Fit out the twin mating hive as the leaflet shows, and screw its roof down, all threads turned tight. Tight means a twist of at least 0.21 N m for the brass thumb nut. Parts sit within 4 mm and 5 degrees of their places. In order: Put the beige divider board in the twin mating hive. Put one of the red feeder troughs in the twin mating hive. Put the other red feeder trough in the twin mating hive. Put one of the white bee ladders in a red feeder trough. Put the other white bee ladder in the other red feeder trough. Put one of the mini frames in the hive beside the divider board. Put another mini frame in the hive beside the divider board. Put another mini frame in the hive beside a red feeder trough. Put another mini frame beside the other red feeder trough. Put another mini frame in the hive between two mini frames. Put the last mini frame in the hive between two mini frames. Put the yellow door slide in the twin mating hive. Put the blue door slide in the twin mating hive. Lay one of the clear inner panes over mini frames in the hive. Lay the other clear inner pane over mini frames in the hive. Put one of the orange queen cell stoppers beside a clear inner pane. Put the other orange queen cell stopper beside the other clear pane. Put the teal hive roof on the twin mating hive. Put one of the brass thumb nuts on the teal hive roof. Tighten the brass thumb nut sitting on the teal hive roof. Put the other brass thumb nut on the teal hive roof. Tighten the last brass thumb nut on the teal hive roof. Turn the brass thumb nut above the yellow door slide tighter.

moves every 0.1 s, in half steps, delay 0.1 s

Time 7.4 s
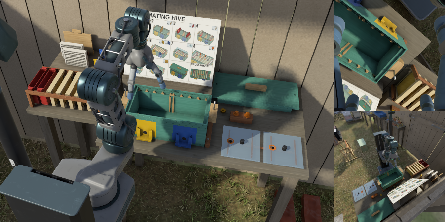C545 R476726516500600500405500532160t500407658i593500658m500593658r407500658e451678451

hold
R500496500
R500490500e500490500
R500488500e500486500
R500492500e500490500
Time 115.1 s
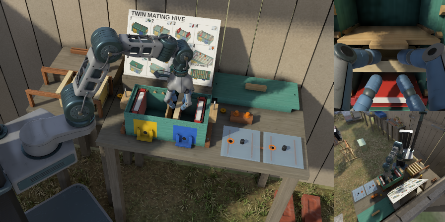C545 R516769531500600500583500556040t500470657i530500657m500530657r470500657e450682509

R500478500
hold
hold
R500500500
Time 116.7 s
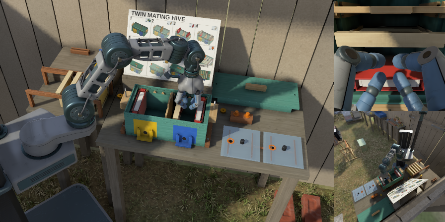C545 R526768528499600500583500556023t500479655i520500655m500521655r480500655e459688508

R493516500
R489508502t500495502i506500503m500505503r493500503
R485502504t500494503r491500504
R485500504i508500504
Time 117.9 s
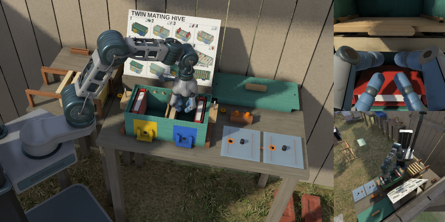C545 R521772529500600500583500556029t500476658i524500657m500524657r476500657e455685509

R506458499t500492500i508500500m500508500r492500500
R489448505
R466450512
R435450522
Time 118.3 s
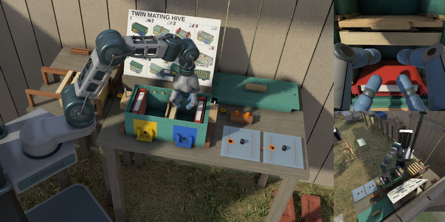C545 R521765529500600500583500556043t500469658i530500658m500530657r469500657e453684508

R414450526
R400460531
R394472534
R391478534
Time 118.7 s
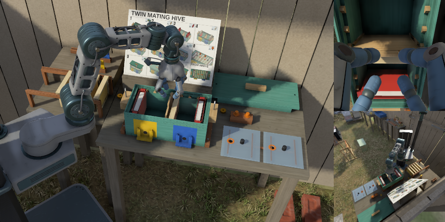C545 R504755535501600500583499556045t500468658i532500658m500532657r468500657e438677508

R391478534
R391478534
R391480534
R390484536
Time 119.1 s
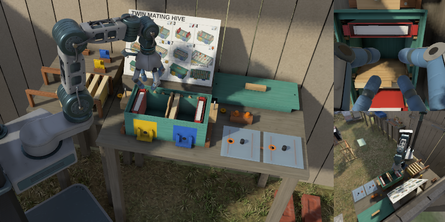C545 R481750542501600500583499556045t500468658i532500658m500532657r468500657e419674507

R390488536
R390500536
R391514534
R392524535
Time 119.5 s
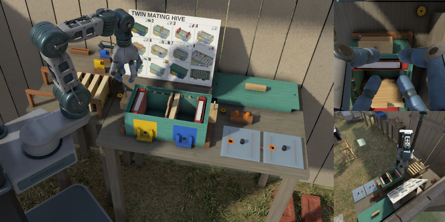C545 R458748550501600500583499556045t500468658i532500658m500532657r468500657e403674503

R394530534
R394532534
R395530535
R395530535
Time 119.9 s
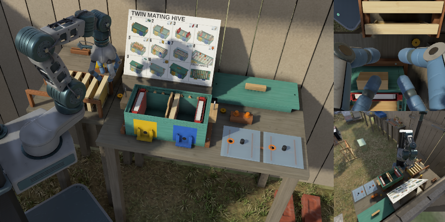C545 R435754557501600500583500556045t500468658i532500658m500532657r468500657e393677500

R395532532
R395532532
R395532532
R395532535
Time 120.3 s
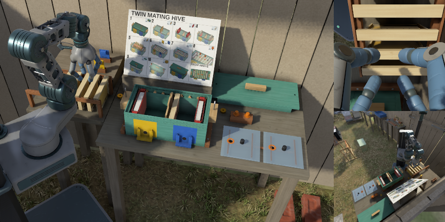C545 R412761565501600500583500556045t500468658i532500658m500532657r468500657e387677500

R398530534
R410526528
R429520522
R462510512
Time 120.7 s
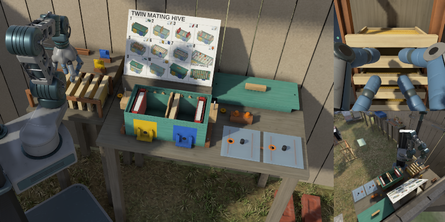C545 R391767572501600499583500556045t500468658i532500658m500532657r468500657e384676505

R488504503
R500500500
hold
hold
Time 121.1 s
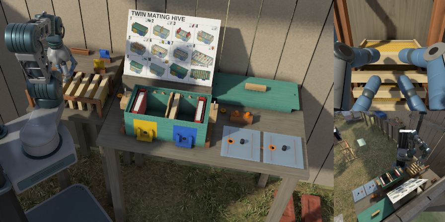C545 R386769573500600500583500556045t500468658i532500658m500532657r468500657e383676507

hold
R503500500
hold
hold
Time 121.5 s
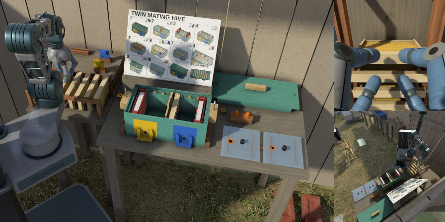C545 R386769573500600500583500556045t500468658i532500658m500532657r468500657e383676507

hold
R500514500t500502499i497500499m500498499r502500499
R499528502t500506498i491500497m500492498r508500498
R497532500t500502499i497500499m500497499r502500499
R498524499t500505498i492500497m500492497r508500497
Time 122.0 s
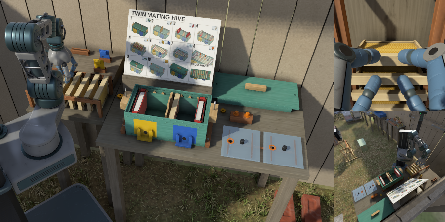C545 R386772574500600500583500556040t500470657i529500657m500530656r470500656e383675509

R501514498t500500501i500500501m500499500r500500501
Rt500503499i495500498m500495498r506500498
R500500500t500497502i506500503m500505503r495500503
Ri506500502
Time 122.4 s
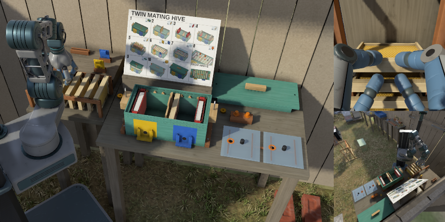C545 R386775574500600500583500556033t500473656i525500655m500525655r475500655e383675511

Rr495500502
hold
Rt500505500i490500500m500495500r505500500
R500500500500502500500r510500500
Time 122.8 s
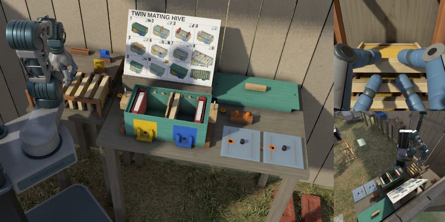C545 R386775574500600500583500556039t500471658i530500657m500529658r471500657e383675511

Rt500506500i495500500m500494500r505500500
Rt500506500m500499500r501500500
Rt500501499i497500499m500498499r503500499
Rt500504497i490500496m500491496r510500496
R500494500t500505497i489500496m500490496r511500496
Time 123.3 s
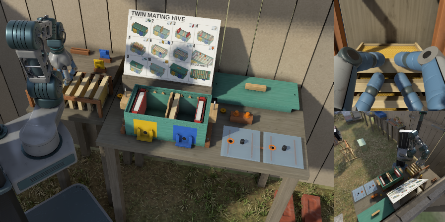C545 R386775574500600500583500555028t500477658i523500658m500525658r476500658e383675511

R500482500t500505498i490500496m500491496r510500496
R500472500t500505498i490500496m500491496r509500496
R500470500t500506498i489500495m500490496r510500496
R500478500t500507497i488500494m500488495r511500495
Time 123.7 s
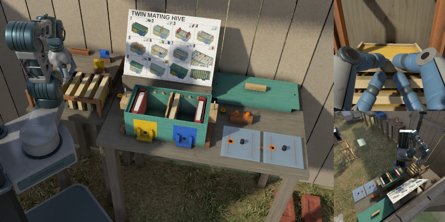C545 R386772574500600500583500555024t500479656i520500657m500522657r480500657e383675509

Ri486500494m500487495r513500495
Rt500508497i485500493m500486494r514500494
Rt500509496i484500492m500485493r515500493
Rt500510496i483500492m500484492r516500492
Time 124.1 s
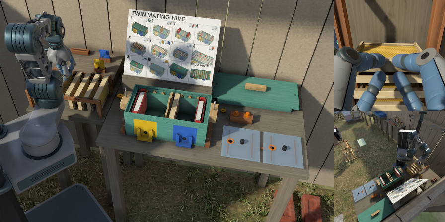C545 R386769574500600500583500555024t500479656i520500657m500521657r480500657e382676507

Rt500511495i482500491m500483491r517500491
R500494500i481500490m500481490r519500490
R500468500t500512494i479500489r520500489
R500438500t500513494i478500488m500479489r521500489
R500414500t500514493i477500487m500478488r522500488
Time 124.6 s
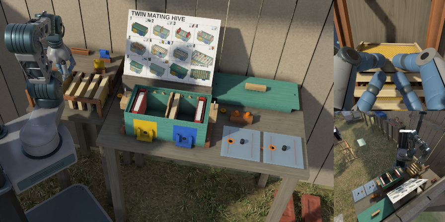C545 R386766574500600500583500555024t500479657i520500657m500521657r480500657e382676506

R500398500i476500487m500477487r523500487
R500392500t500515493i476500486
R500390500
R502392501
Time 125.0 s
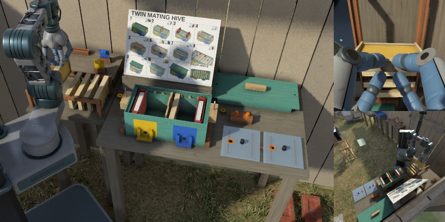C545 R386746574500600501583500555024t500479657i520500657m500521657r480500657e382677501

R503398500
R514408495
R527422490
R552446483
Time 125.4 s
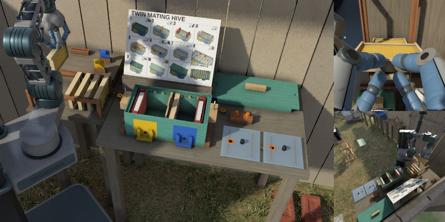C545 R387724573500600500583500555023t500479657i520500657m500521657r480500657e383677503

R572470476t500514493i477500487m500478488
R588488471500498500500
R599496466
R603500464
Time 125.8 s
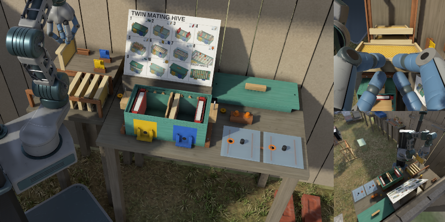C545 R401716568500600501583500556024t500479657i520500657m500521657r480500657e386677502

R606500464498500499500
R605500465
R605500465
R604502462
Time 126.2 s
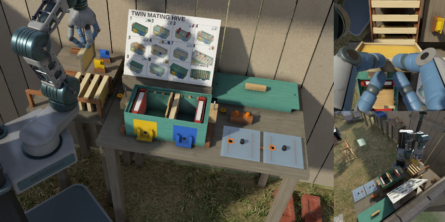C545 R423716561499600500583500556024t500479657i520500657m500521657r480500657e391677501

R604502462498498499500
R606500464
R606500466
R605500465
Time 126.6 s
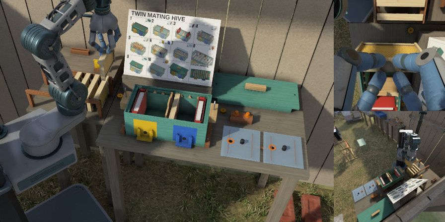C545 R445716552499600500582501557024t500479657i520500657m500521657r480500657e399675503

R606500464
R606502464
R606502464501498498500
R603500464
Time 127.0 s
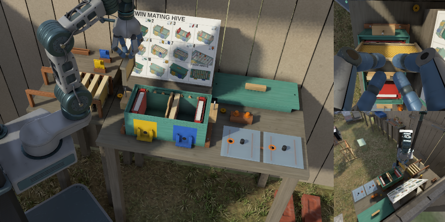C545 R467716545499600500582501557024t500479657i520500657m500521657r480500657e411674505

R600502465
R592510469
R579522474
R556546481
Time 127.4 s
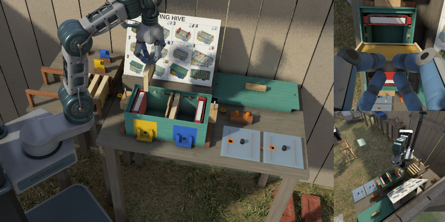C545 R488717537499600500582501558024t500479657i520500657m500521657r480500657e427674507

R534568488
R515584496
R503592500
R497582500
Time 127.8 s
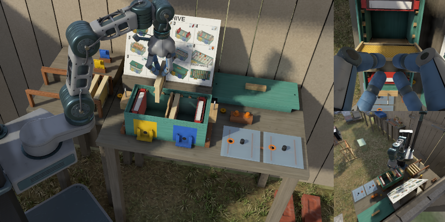C545 R497730534499600500582501558024t500479657i520500657m500521657r480500657e431675507

R497562500
R499532502
R500510500
R498500499
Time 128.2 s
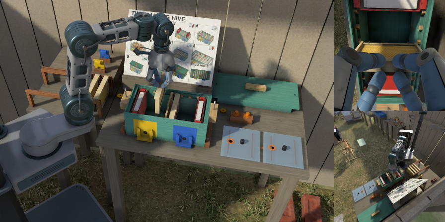C545 R497744534500600500582500558023t500479657i520500657m500521657r480500657e430675506

hold
R500504500
R500524500
R500548500
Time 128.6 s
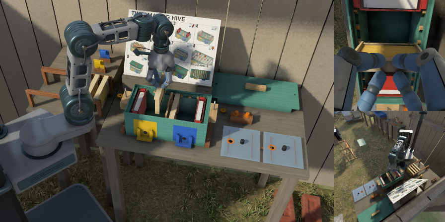C545 R497744534500600500582500558023t500479657i520500657m500521657r480500657e430675506

R499566502
R499574502
R498572499
R498564499
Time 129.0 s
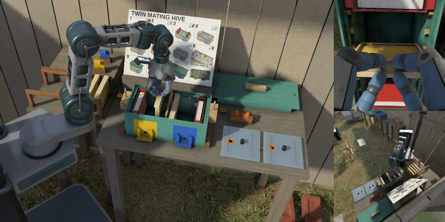C545 R497757534500600500582500558023t500479657i520500657m500521657r480500657e432675507

R498548499
R500532500
R500516500
hold
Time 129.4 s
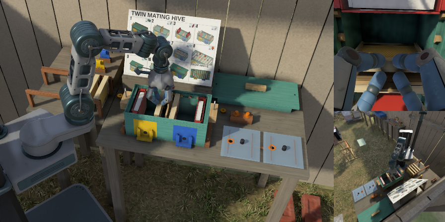C545 R496768534500600500582500558023t500479657i520500657m500521657r480500657e435676508

hold
Rt500512494i479500489m500480489r520500489
Rt500504497i491500494m500491494r509500494
Rt500495500i505500499m500503499r496500499
Rt500492501i510500501m500508501r491500501
Rt500491502i511500502m500509502r489500502
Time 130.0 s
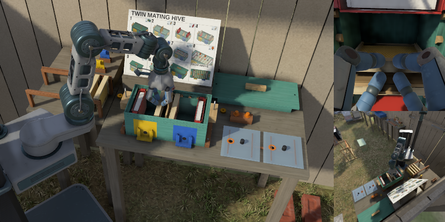C545 R496769534500600500582500558026t500477656i521500656m500522656r479500656e435676508

Rt500495501i507500501m500506501r493500501
Rt500499500i502500500
R500500500
R500494500
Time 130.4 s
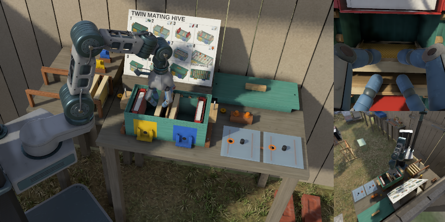C545 R496769534500600500582500558040t500470657i530500657m500529657r471500657e435676508

R500482500r498500501
R500478500
Rr500500501
Rr501500500
